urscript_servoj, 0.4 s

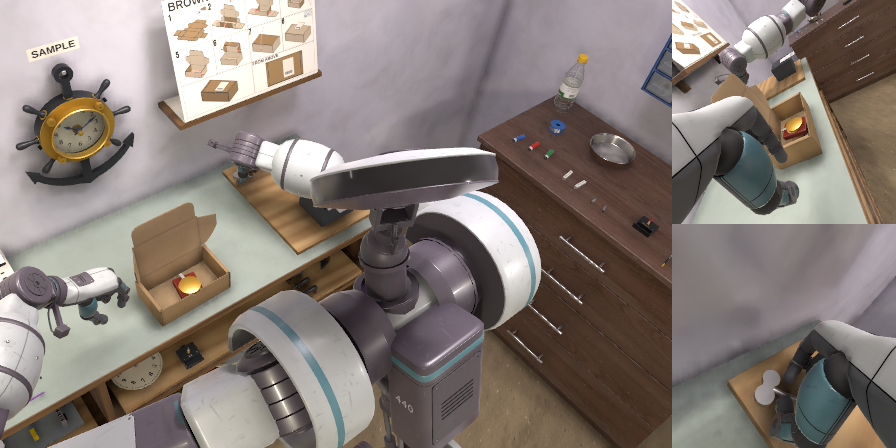R joints 64 30 -52 77 14 -86 99, 858 -281 21, 15 8 -99, 48 -88 1, 9, tips 24 37 133, 26 80 135, 9 55 93. L joints 58 69 -55 108 110 -52 -60, 578 274 124, 4 -17 -98, -21 96 -18, 16, tips 22 -33 153, 23 -83 154, 8 -55 93. Torso joints 516. Base. Camera -292 508 1367, 47 -49 -74, -63 -77 11
servoj([1.1161, 0.5290, -0.9163, 1.3460, 0.2371, -1.5096, 1.7294]) # right
rq_move(235) # right
set_thumb([0.024, 0.037, 0.133]) # right
set_index([0.026, 0.080, 0.135]) # right
set_middle([0.009, 0.055, 0.093]) # right
servoj([1.0106, 1.2055, -0.9615, 1.8784, 1.9279, -0.9099, -1.0413]) # left
rq_move(220) # left
set_thumb([0.022, -0.033, 0.153]) # left
set_index([0.023, -0.083, 0.154]) # left
set_middle([0.008, -0.055, 0.093]) # left
set_torso([0.516])
set_base([0.000, 0.000, 0.0000])

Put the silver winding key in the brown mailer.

servoj([1.1105, 0.5225, -0.9181, 1.3346, 0.2275, -1.4961, 1.7344]) # right
set_middle([0.009, 0.054, 0.093]) # right
servoj([1.0102, 1.2052, -0.9614, 1.8776, 1.9289, -0.9100, -1.0423]) # left
set_thumb([0.021, -0.032, 0.153]) # left
set_index([0.023, -0.084, 0.154]) # left
set_middle([0.008, -0.055, 0.094]) # left
set_base([0.000, 0.000, 0.0002])
